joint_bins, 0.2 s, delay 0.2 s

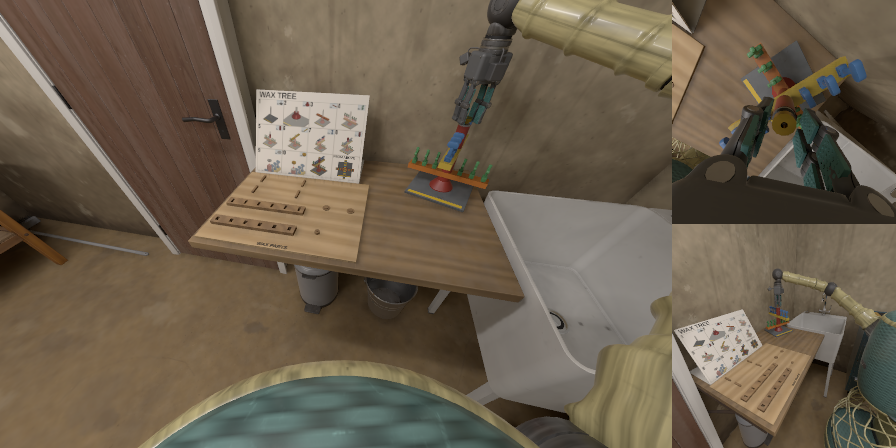R joints 127 50 68 79 -69 -102 -159, 798 -426 257, 0 1 -100, 9 -100 -1, 38. Torso joints 464. Base. Camera 132 -6 477, 72 -4 -69, -6 -100 0

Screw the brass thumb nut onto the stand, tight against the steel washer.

128 128 128 128 128 128 128 0 128 128 128 128
